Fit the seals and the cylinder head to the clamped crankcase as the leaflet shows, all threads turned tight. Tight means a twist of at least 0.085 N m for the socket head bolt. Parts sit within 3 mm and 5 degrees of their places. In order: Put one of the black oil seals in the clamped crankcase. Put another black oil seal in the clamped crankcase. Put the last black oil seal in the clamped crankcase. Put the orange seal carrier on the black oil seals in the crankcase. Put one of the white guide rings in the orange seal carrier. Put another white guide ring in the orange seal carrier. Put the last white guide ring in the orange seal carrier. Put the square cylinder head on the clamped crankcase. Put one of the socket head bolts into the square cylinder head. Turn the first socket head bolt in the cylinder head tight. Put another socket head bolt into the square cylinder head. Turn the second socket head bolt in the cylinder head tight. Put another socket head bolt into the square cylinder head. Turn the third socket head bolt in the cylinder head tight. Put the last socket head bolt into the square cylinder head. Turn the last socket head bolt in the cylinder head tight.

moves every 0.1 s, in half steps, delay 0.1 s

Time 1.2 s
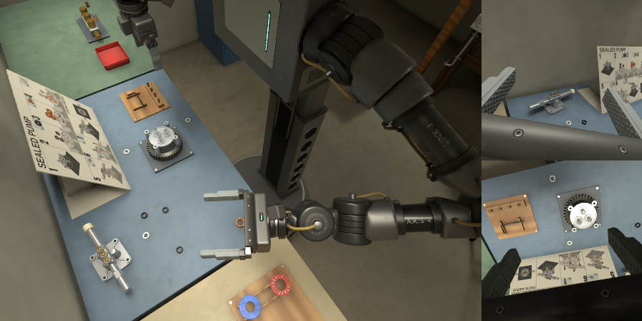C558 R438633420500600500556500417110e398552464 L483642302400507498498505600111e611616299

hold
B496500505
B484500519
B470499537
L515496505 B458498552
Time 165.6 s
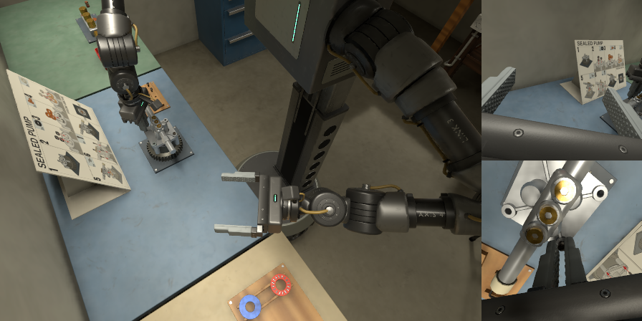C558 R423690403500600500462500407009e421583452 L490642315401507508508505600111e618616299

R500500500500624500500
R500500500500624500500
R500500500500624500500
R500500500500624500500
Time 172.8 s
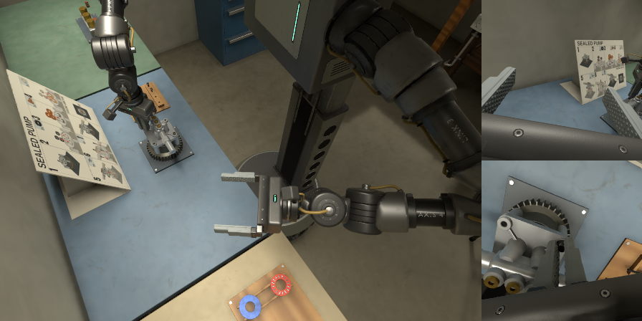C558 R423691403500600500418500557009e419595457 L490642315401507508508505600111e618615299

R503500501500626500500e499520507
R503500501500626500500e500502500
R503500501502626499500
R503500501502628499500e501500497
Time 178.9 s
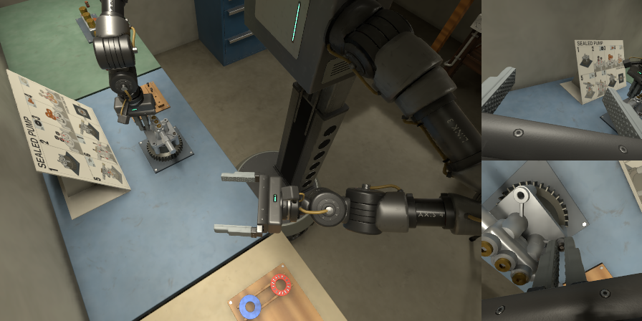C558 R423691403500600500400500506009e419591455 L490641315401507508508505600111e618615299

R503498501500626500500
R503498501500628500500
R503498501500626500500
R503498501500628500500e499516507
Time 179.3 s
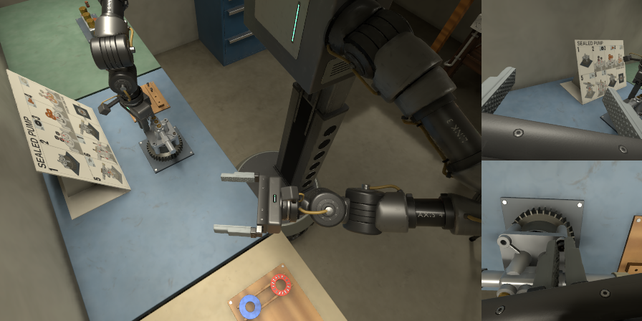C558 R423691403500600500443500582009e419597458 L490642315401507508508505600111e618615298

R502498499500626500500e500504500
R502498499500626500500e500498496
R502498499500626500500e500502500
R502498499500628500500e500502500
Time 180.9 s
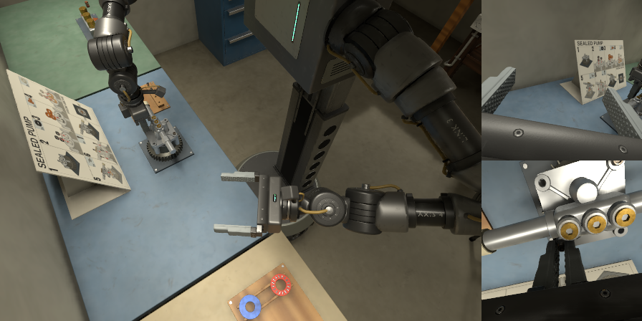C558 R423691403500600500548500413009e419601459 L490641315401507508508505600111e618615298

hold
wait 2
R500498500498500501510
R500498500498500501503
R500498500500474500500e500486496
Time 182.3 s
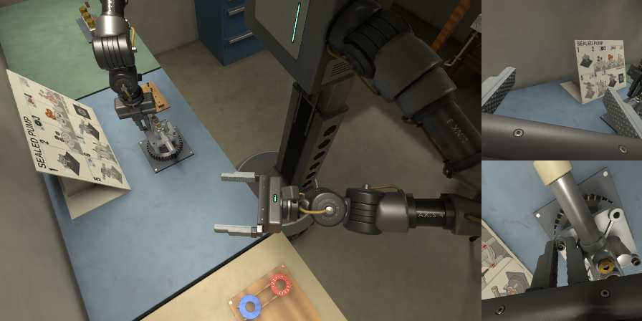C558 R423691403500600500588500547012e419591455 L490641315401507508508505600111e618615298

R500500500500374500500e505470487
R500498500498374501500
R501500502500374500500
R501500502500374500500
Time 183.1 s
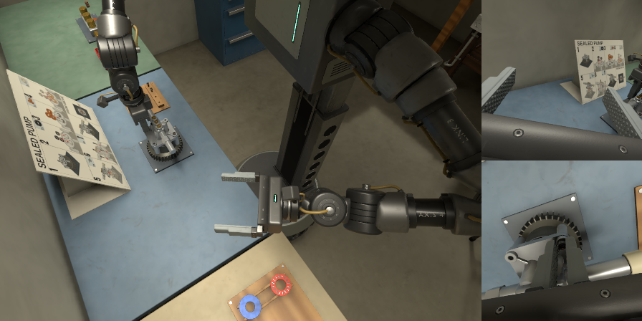C558 R423691403500600500435500576012e421583451 L490642315401507508508505600111e618615298

R500500500499374498500e496504506
R501500502500374500500
R501500502498372501500e499498503
R500498500500372500500e499506503
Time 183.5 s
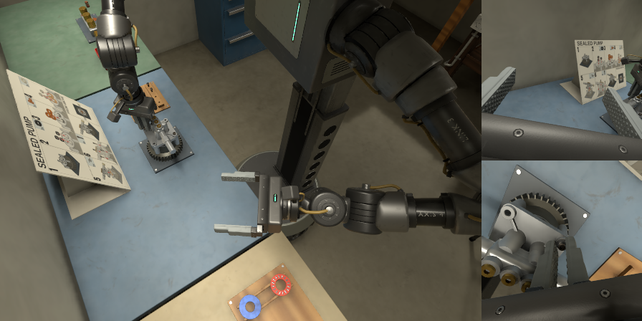C558 R423691403500600500400500497012e421583451 L490642315401507508508505600111e618615299

R500500500500374500500
R500500500500374500500e501500497
R500498500500374500500e500500500
R500498500499374498500e500500500
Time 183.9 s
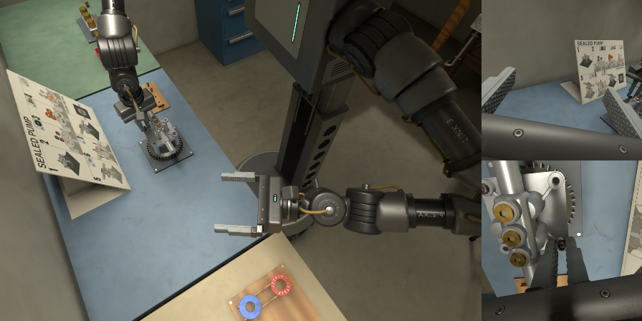C558 R423691402500600500440500420012e421583451 L490641315401507508508505600111e618615298

R501500502500374500500
R499500503500400500488
R500500500500446500500
hold
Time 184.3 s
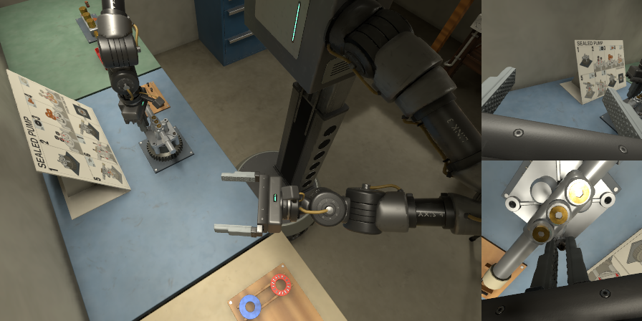C558 R423691403500600500503500400009e422581450 L490641315401507508508505600111e618615298

hold
hold
hold
R500500500500528500500
R500500500500574500500
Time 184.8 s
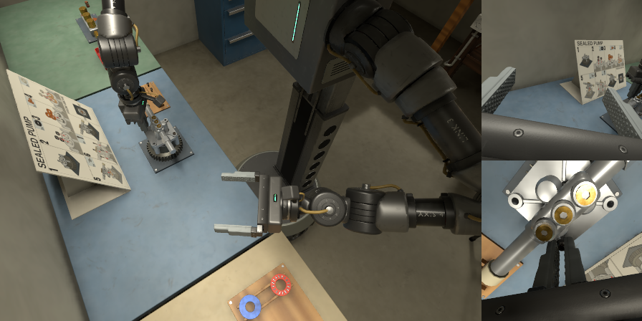C558 R423691403500600500502500400008e422581450 L490641315401507508508505600111e618615298

R500500500500610500500
R500500500500624500500
R500500500500628500500
R500500500500626500500
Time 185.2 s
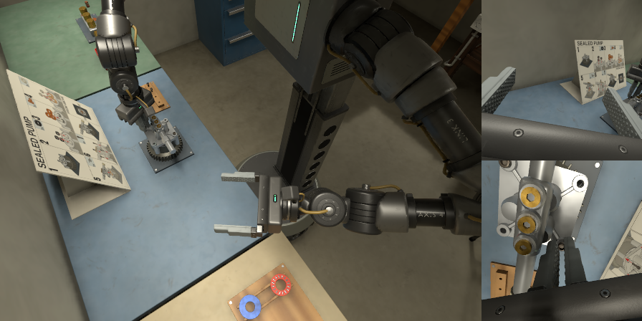C558 R423691403500600500432500426008e420587454 L490641315401507508508505600111e618615298

R500500500500628500500
R501500502500626500500
R501500502500626500500
R501498502500628500500
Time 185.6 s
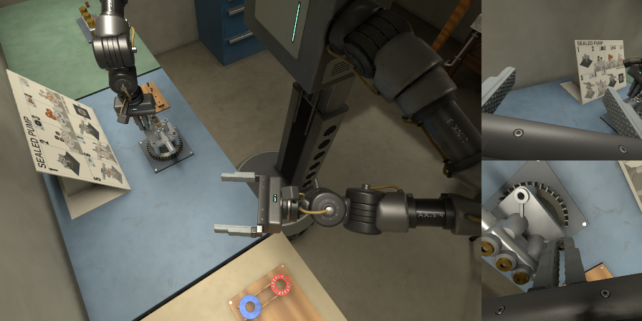C558 R423691403500600500400500507008e419594457 L490642315401507508508505600111e618615298

R501498502500626500500e498520510
R503498501500626500500
R503498501500626500500e500506504
R503498501500628500500e500498500
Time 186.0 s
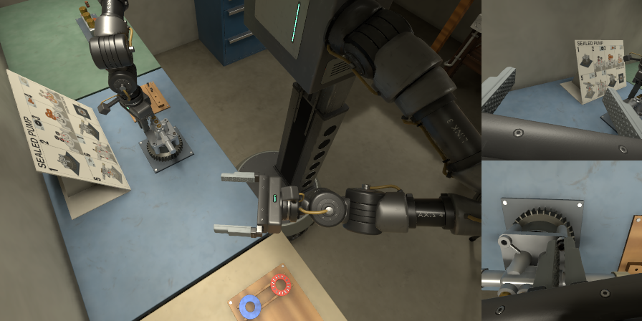C558 R423691403500600500434500575008e418597458 L490642315401507508508505600111e618615298

R503498501500626500500e500496500
R503498501502628499500e501500497
R503498501502626499500e502496499
R502498499500626500500e500502496
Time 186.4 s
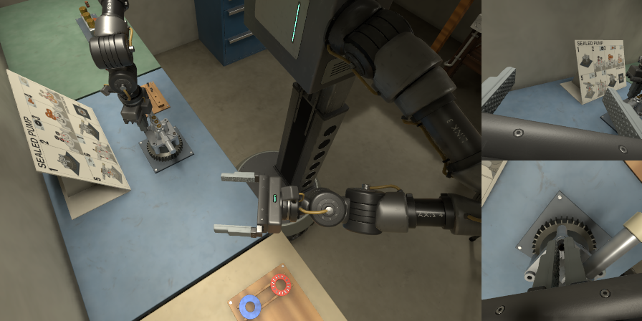C558 R423691403500600500529500596008e419597458 L490641315401507508508505600111e618615298

R502498499500628500500e500502500
R502498499500626500500e500502500
R502498499500626500500e500500500
R502498499500626500500e501492502
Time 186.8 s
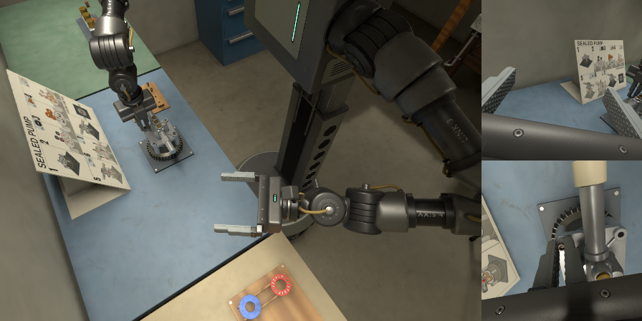C558 R423691403500600500588500547008e419598458 L490641315401507508508505600111e618615298

R502498499500628500500e500500500
R502498499500628500500e500498500
R502498499500626500500e500502504
R502498499500628500500
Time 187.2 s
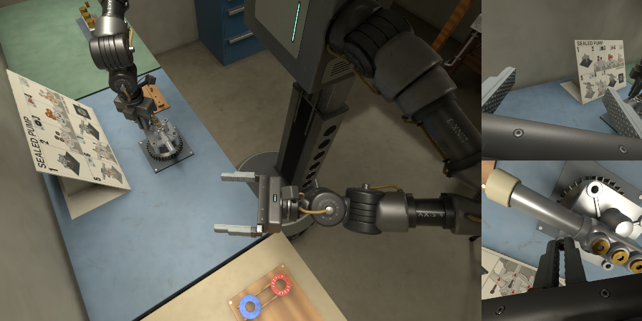C558 R423691403500600500587500451008e419598458 L490642315401507508508505600111e618615298

R500498500500600500500
R500498500500552500500
R500498500498516501500
hold
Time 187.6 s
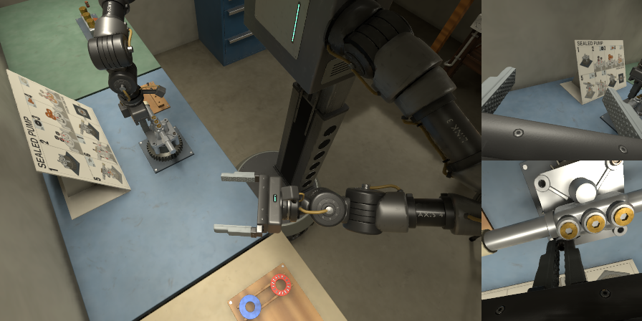C558 R423691403500600500547500412008e419601459 L490641315401507508508505600111e618615298

hold
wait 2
R500496500
Re499490498
hold
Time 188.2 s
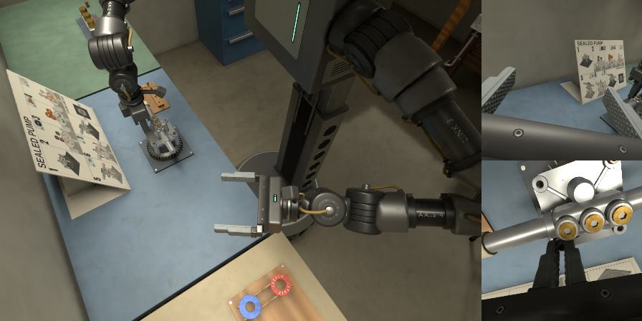C558 R423691403500600500547500412008e418600459 L490642315401507508508505600111e618615298

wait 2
R500496500500500500510
R500496500500500500504
R500496500500474500500
R500496500500426500500
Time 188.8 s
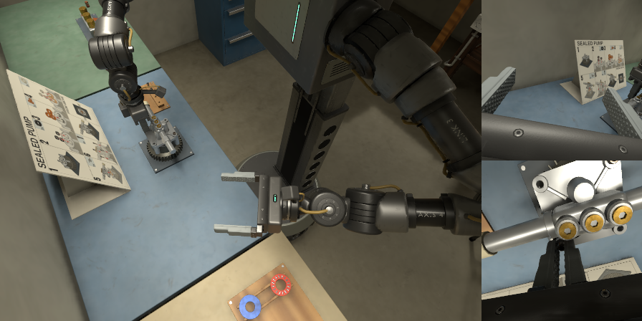C558 R423691403500600500548500412017e418599459 L490641315401507508508505600111e617615298

R501500502500388500500
R500502500500376500500e503472492
R500500500500374500500
R502500499500374500500
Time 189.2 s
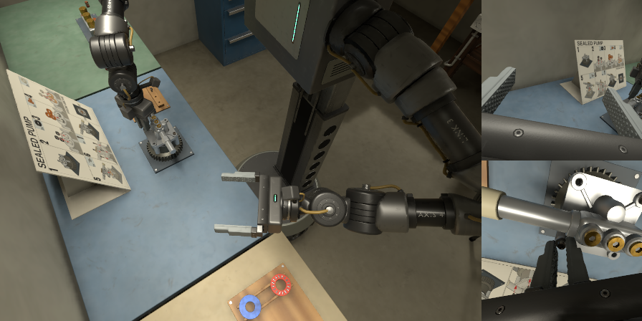C558 R423691403500600500595500470012e419594457 L490641315401507508508505600111e617615298

R501500502500374500500e503468488
R500500500500372500500
R500500500500372500500
R500500500500374500500e508470483
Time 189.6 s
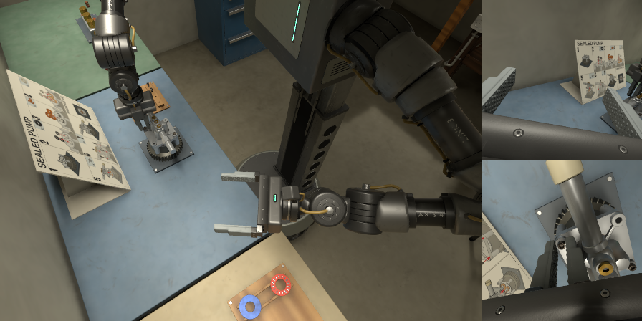C558 R423691403500600500583500556012e420588454 L490641315401507508508505600111e618615299

R501498502500374500500
R501500502500374500500
R501500502500374500500e504484494
R498500501498374501500e499498503
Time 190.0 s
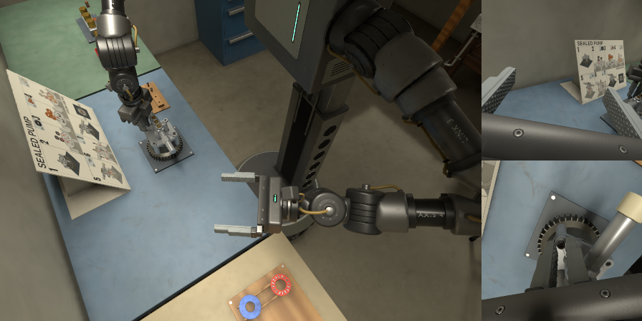C558 R423691403500600501509499600012e421583451 L490641315401507508508505600111e618615298

R500500500499372498500e499500503
R498500501500372500500e500502500
R500500500500372500500e500500500
R500500500500374500500e500498500
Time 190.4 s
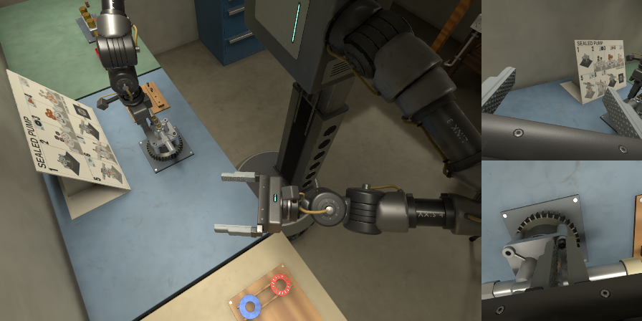C558 R423691403500600500427500569012e421583452 L490641315401507508508505600111e617615298

R500500500500374500500e497502503
R500498500500372500500e500500500
R501500502500372500500e500498500
R501502502499374498500e499500503
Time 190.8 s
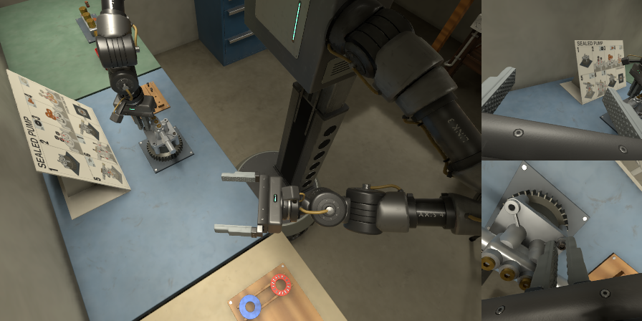C558 R423691403500600500401500486012e421583451 L490642315401507508508505600111e618615298

R500498500499374498500e500498500
R500502500500374500500e500500500
R500500500498374501500
R501500502500374500500
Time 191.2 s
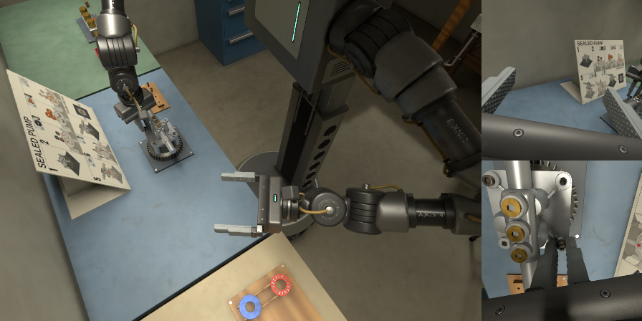C558 R423691403500600500449500414012e422583451 L490642315401507508508505600111e618615298

R500498500500398500488
R500500500500446500500
R500500500
hold
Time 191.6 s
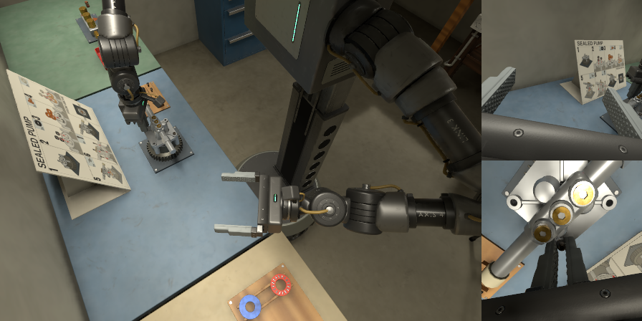C558 R423691403500600500503500400009e423580449 L490641315401507508508505600111e618615298

R500500500500528500500
R500500500500574500500
R500500500500610500500
R500500500500624500500
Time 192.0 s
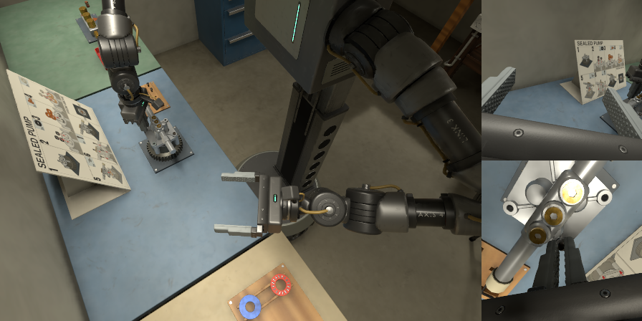C558 R423691403500600500481500402009e422581450 L490641315401507508508505600111e618615298

R500500500500628500500
R500500500500628500500
R501500502500628500500
R501500502500626500500
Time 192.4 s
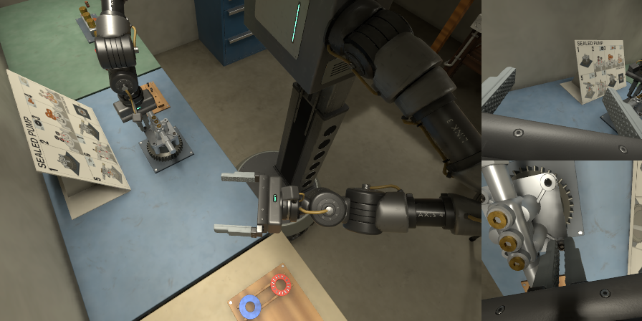C558 R423691403500600500411500454009e420588454 L490641315401507508508505600111e618615298

R501500502500626500500
R501498502500626500500
R501498502500626500500e497522508
R503498501500626500500
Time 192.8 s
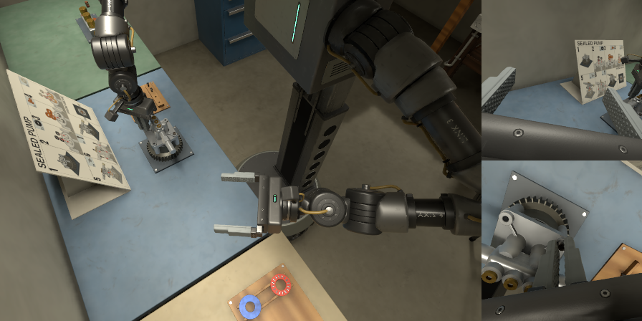C558 R423691403500600500413500550008e419595457 L490642315401507508508505600111e618615298

R503498501500628500500e499512503
R503498501500628500500e500506504
R503498501500626500500e500502500
R503498501500626500500e500502500
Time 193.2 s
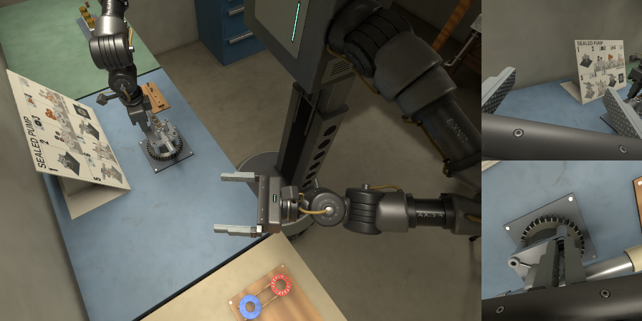C558 R423691403500600500485500599008e418597458 L490642315401507508508505600111e618615299

R503498501500626500500e500498500
R503498501500628500500e500498500
R502498499499628498500e499498498
R502498499499626498500e499504498
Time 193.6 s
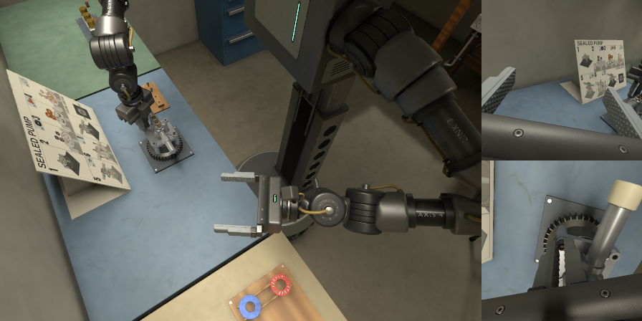C558 R423691403499600500568500573008e418597458 L490642315401507508508505600111e618615298

R502498499500626500500e501496497
R502498499500628500500
R502498499500628500500e500498496
R502498499499628498500e499500503
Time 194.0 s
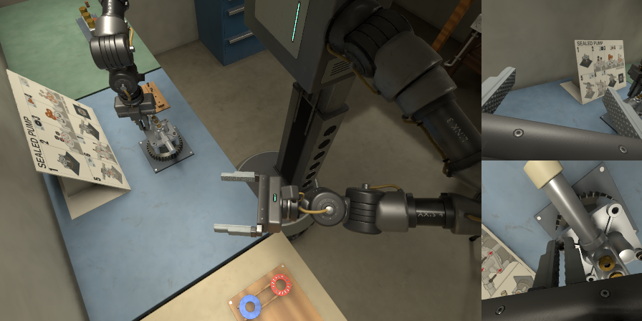C558 R423691403500600500600500493008e419598458 L490641315401507508508505600111e618615298

R502498499499628498500
R502498499500626500500e500514504
R500498500500598500500e500498500
R500498500500552500500
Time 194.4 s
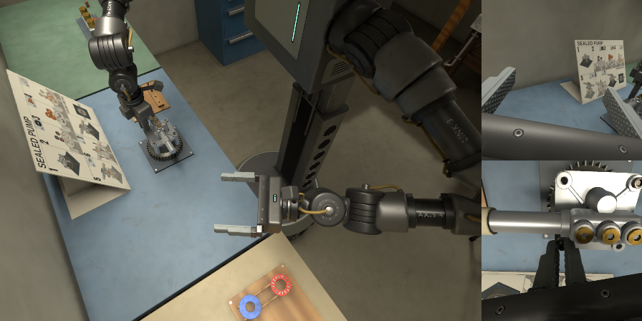C558 R423691403500600500558500419008e419599458 L490641315401507508508505600111e618615298

hold
hold
hold
R500498500500500500510
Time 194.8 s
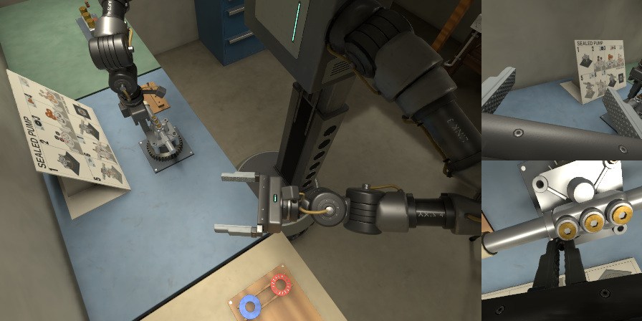C558 R423691403500600500547500412008e419599458 L490641315401507508508505600111e618615298

R500498500500500500504
R500498500500476500500
R500500500500430500500
R500500500500396500500e502476495
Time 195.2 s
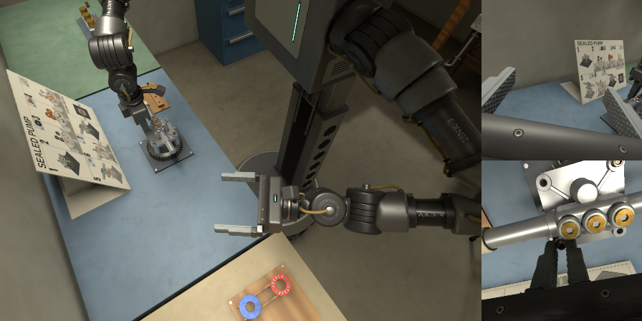C558 R423691403500600500564500423012e419598458 L490641315401507508508505600111e618615298

R500500500498384501500
R500500500500382500500e504470490
R500500500500382500500
R500498500500382500500
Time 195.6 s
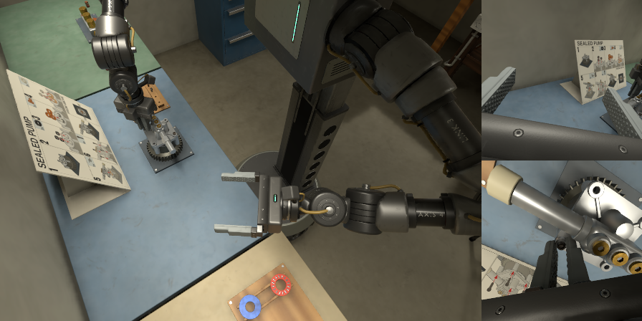C558 R423691403500600500600500496012e419592456 L490641315401507508508505600111e617615298

R501498502500382500500e504470490
R501500502500382500500
R500500500500382500500
R501500502500384500500e507472486
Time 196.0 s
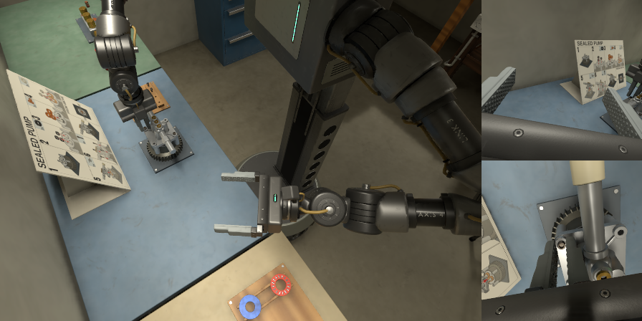C558 R423691403500600500570500571012e420587454 L490641315401507508508505600111e617615298

R501498502500382500500
R501498502500382500500e504484494
R500500500500382500500e500502500
R498500501500382500500
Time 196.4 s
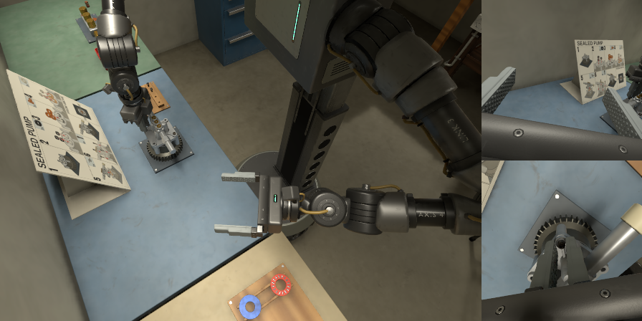C558 R423691403500600500495500600012e421584452 L490642315401507508508505600111e618615298

R498500501499382498500e500502500
R500500500499382498500
R500500500500384500500e500502500
R500498500498382501500e499502503
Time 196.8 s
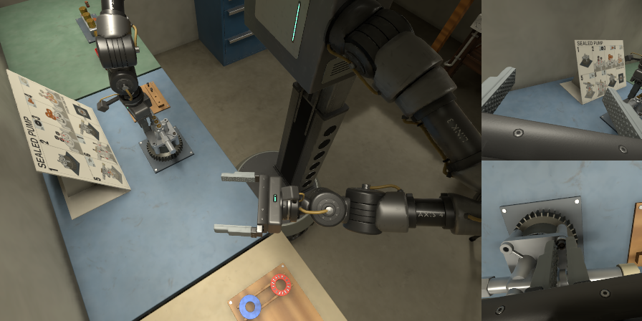C558 R423691403500600500422500563012e422583451 L490641315401507508508505600111e618615298

R501500502498382501500e499502503
R500500500500382500500e497502503
R500500500500382500500
R501500502500382500500e500502500
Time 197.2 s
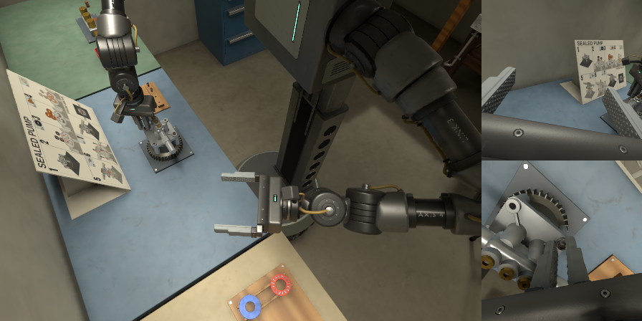C558 R423691403500600500400500495012e421583452 L490641315401507508508505600111e618615298

R501500502500382500500e499502503
R501500502500382500500e499502503
R500500500500382500500e500502500
R501500502500408500488
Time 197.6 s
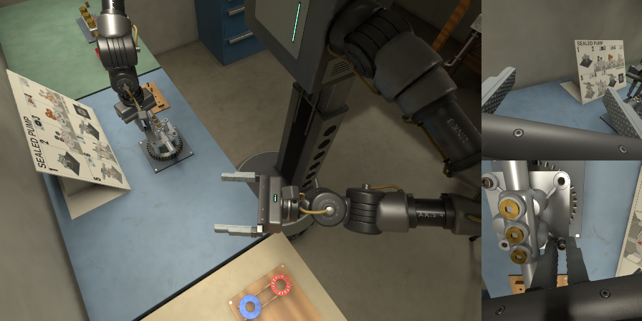C558 R423691403500600500445500416012e421583452 L490642315401507508508505600111e617615298

R500500500499452498500
hold
R500500500500498500500
hold
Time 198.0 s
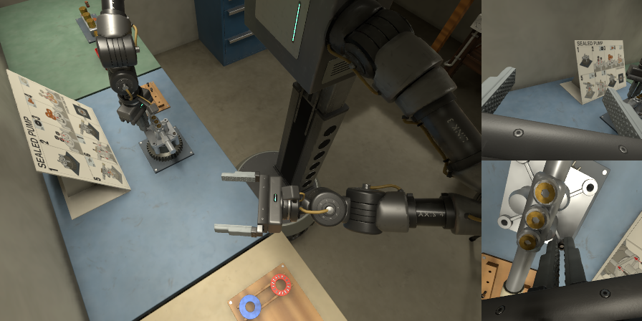C558 R423691403500600500464500407008e421583452 L490641315401507508508505600111e617615298

hold
R500500500500528500500
R500500500500574500500
R500500500500610500500
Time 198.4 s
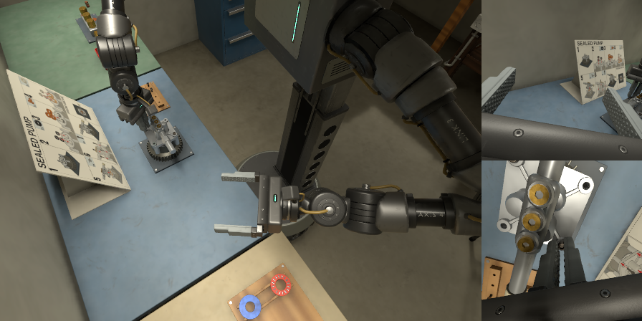C558 R423691403500600500444500417008e421585452 L490642315401507508508505600111e617615298

R500500500500624500500
R501500502500628500500
R501500502500628500500
R501500502500628500500
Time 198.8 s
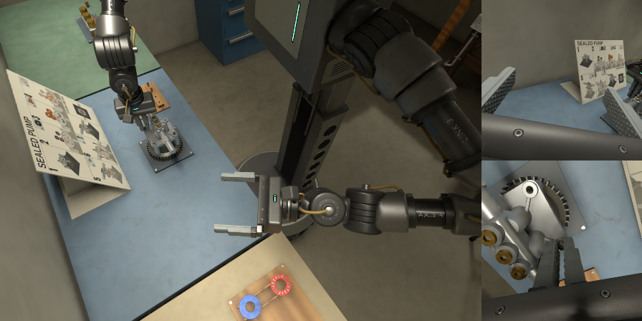C558 R423691403500600500400500492008e419591456 L490642315401507508508505600111e618615298

R501500502500626500500
R501500502500624500500
R503500501500626500500
R503500501500626500500e500506500
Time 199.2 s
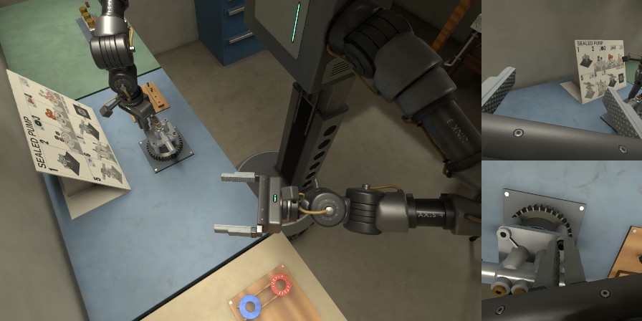C558 R423691403500600500430500572008e418598458 L490642315401507508508505600111e618615298

R503500501500628500500
R503500501500626500500e500496496
R503498501499628498500
R502498499499628498500e500494500
